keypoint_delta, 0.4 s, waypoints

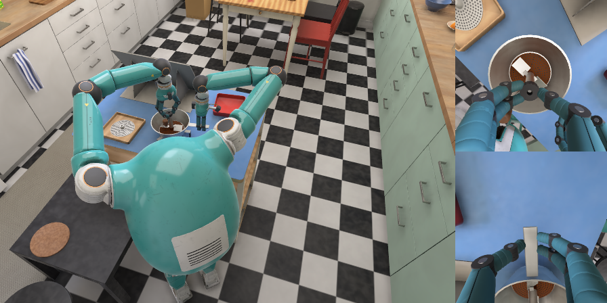R -86 944 970, -1 100 0, -12 0 -99, 16, tips 0 -17 144, 12 16 146, -12 16 146. L -238 887 992, 1 100 0, 82 -1 57, 19, tips 0 18 145, 12 -19 146, -12 -17 146. Base. Camera 1031, 2 76 65, 100 -3 0

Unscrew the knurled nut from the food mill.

R500500500499500485503500514t500529485i500477489m500477489 L497500501469500501533499497t500469482i500527488m500522490 B500500500
